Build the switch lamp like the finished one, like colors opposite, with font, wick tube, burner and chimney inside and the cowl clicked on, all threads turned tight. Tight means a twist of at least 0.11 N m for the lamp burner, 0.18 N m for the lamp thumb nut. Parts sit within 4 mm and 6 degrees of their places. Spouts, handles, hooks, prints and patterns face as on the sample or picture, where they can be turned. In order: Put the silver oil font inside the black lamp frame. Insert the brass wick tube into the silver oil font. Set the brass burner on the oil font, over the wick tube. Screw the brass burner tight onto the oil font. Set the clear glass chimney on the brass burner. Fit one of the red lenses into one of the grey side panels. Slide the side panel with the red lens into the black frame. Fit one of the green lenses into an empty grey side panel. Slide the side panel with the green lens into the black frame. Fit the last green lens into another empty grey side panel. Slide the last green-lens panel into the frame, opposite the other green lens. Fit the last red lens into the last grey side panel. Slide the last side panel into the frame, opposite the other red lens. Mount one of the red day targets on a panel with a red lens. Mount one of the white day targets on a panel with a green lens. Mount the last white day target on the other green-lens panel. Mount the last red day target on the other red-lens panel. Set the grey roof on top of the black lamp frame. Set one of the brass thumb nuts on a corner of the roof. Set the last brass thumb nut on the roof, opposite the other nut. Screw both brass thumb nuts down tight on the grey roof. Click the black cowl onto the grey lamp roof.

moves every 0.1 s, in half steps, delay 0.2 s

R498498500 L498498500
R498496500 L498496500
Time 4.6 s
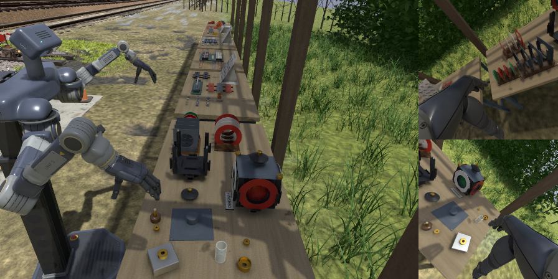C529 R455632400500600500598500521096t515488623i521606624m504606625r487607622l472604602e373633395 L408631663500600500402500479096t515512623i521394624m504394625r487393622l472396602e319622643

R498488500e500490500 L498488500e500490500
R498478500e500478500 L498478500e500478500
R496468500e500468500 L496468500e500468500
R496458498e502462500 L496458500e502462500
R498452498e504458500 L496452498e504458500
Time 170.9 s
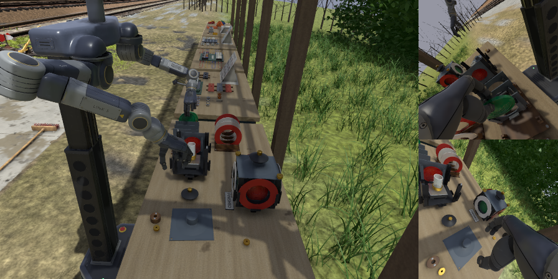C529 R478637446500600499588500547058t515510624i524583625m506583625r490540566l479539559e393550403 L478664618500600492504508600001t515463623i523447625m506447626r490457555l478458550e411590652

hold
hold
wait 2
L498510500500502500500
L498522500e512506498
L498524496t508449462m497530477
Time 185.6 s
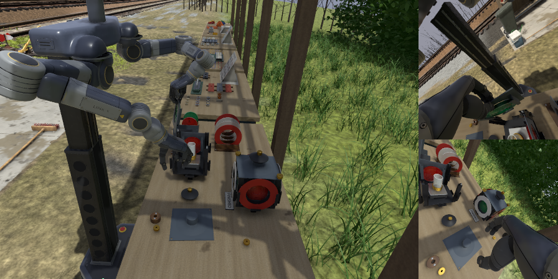C529 R478637446500600499588500547058t515510624i524583625m506583625r490540566l479539559e393550403 L470619551494600498598506518000t514460624i523450624m506449625r490457556l478459551e472567623

L494530478500514500500e517514464
L496536492500506498500e508516480
L496524500
hold
L498498504
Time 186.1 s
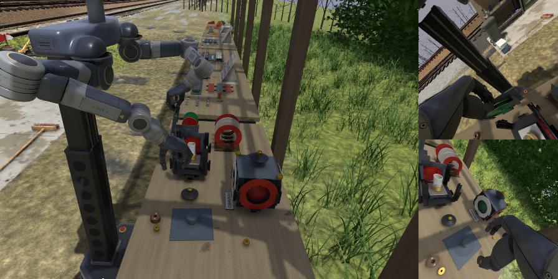C529 R478637446500600499588500547058t515510624i524583625m506583625r490540566l479539559e393550403 L468625541494600500600506499000t514460624i523450624m506449625r490457556l478459551e479569610

hold
hold
hold
hold
hold
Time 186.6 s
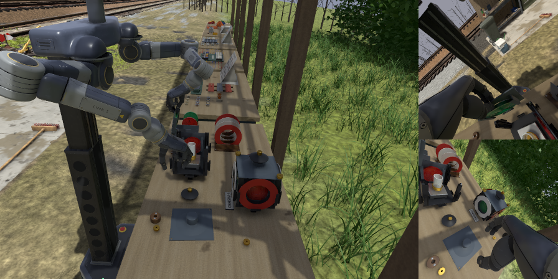C529 R478637446500600499588500547058t515510624i524583625m506583625r490540566l479539559e393550403 L468626541495600500600505499000t514460624i523450624m506449625r490457556l478459551e479570610

hold
L496500504498500496500
L494504506498500490500
L494508506498500484500
L492510504498500482500
L494508504498500486500
L494506504498500490500
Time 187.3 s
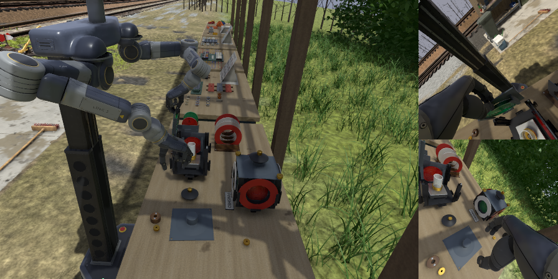C529 R478637446500600499588500547058t515510624i524583625m506583625r490540566l479539559e393550403 L468627542501600499600499499000t514460624i523450624m506449625r490457556l478459551e478569612

L496502502498500494500
hold
hold
L498500502500500498500
L498504500498500496500
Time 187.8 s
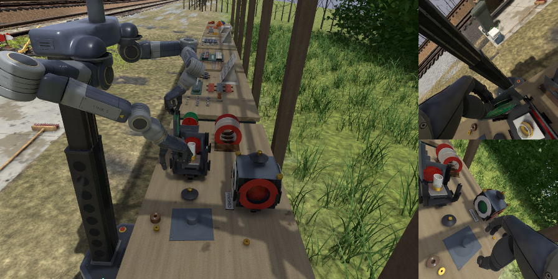C529 R478637446500600499588500547058t515510624i524583625m506583625r490540566l479539559e393550403 L468629542510600498600490499000t514460624i523450624m506449625r490457556l478459551e478568613

L498508500
L498510502
L496510502e500502500
L496510502e502496496
L498508502e500500500
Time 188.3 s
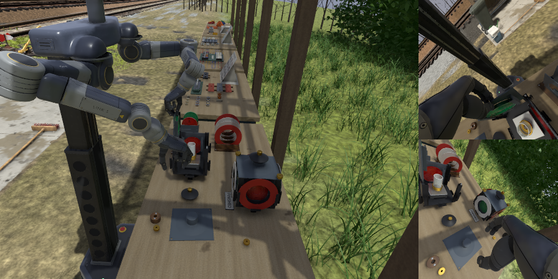C529 R478637446500600499588500547058t515510624i524583625m506583625r490540566l479539559e393550403 L468631542511599497599489499000t514460624i523450624m506449625r490457556l478459551e478569613

Li495522487m497524483
L498498502
hold
hold
L498516502
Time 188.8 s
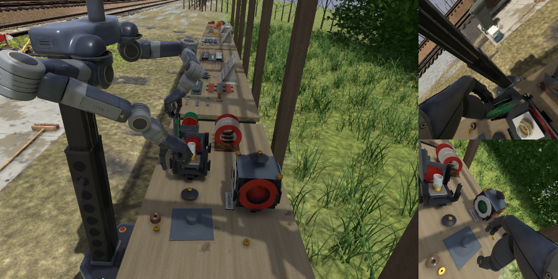C529 R478637446500600499588500547058t515510624i524583625m506583625r490540566l479539559e393550403 L468633542511599497599489499000t515460624i523449624m506449625r490457556l478459551e478570613

L498534502
L496552504
L498564504e500528494
L498570502500500498500e500530494
L498572502e500534488
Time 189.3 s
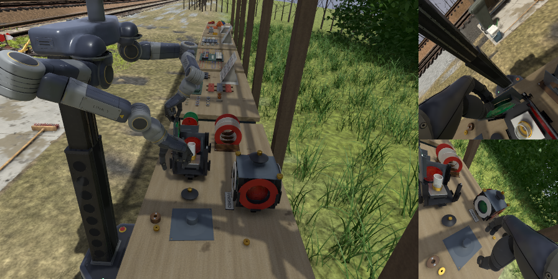C529 R478637446500600499588500547058t515510624i524583625m506583625r490540566l479539559e393550403 L468640542511599497599489499000t515460624i523449624m506449625r490457556l478459551e477574613

L498572502e498536488
L498570502e496536490
L498556502e496530492
L498540502e498520494
L498526502
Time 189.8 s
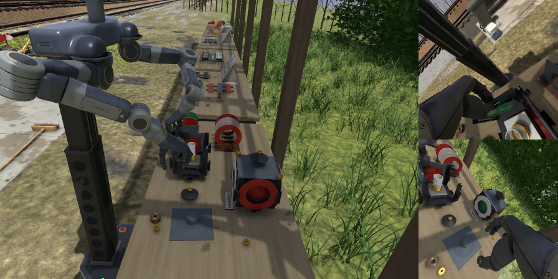C529 R478637446500600499588500547058t515510624i524583625m506583625r490540566l479539559e393550403 L468660542511599498599489499000t515460624i523449624m506449625r490457556l478459551e477583610

L498516502
hold
L498500502
hold
L498500502
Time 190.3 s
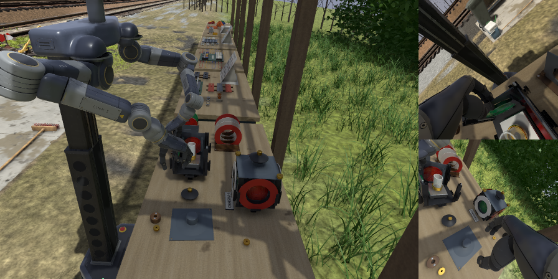C529 R478637446500600499588500547058t515510624i524583625m506583625r490540566l479539559e393550403 L468667542512599497599488499000t515460624i523449624m506449625r490457556l478459551e477587609

Lt508451467i496517491m498519488
Lt502481493i499506498m499507497
Lt500501500i500499500m500499500
Lt500502500i500498500m500498500
Lt500503499i500497500m500497500
L498500504t500503499i500496500m500496500
Lt500508499i500490500m500492500r500502504l500500503
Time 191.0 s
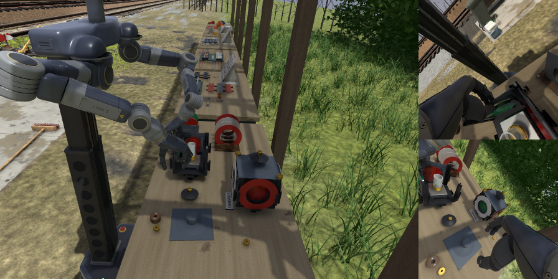C529 R478637446500600499588500547058t515510624i524583625m506583625r490540566l479539559e393550403 L468667542512599497599488499001t515463625i523447624m506447625r490457556l478459551e477587609

Lt500506500i500492501r500501504l500501503
Lt500503500i500496501r500502507l501502506
L498496502l500502504
L498476502t501499500r500500503l500500503
L498452502i501500500r500500502l500500502
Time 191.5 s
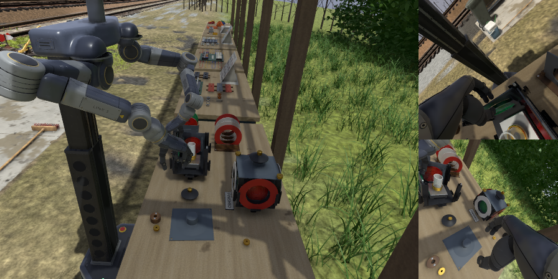C529 R478637446500600499588500547058t515510624i524583625m506583625r490540566l479539559e393550403 L468667542512599497599488499016t514470624i523438625m506439625r490459562l479460556e477587609

L498430502t500499501r500500502e504466510
L498420502i500499500e506456508
L496430502r500500502l500500501e504462506
L496448502e502474504
L498472502
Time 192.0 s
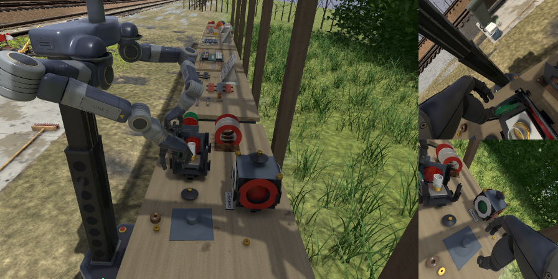C529 R478637446500600499588500547058t515510624i524583625m506583625r490540566l479539559e393550403 L468651542512599497599488499015t515469625i524438625m506438625r490459565l478461559e477580611

hold
hold
hold
hold
Re492522498
Re482542496
